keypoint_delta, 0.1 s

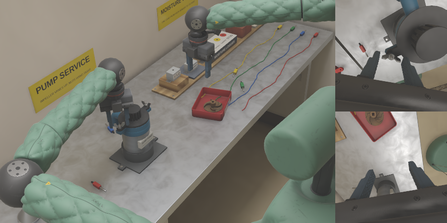R 56 927 1464, 0 100 0, 75 0 -66, 70. L -231 997 1268, -1 100 0, 98 1 22, 46. Camera 1199, -4 60 80, 100 6 0

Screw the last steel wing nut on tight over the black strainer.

R500500500500500500500500500 L499502501462499490540500509
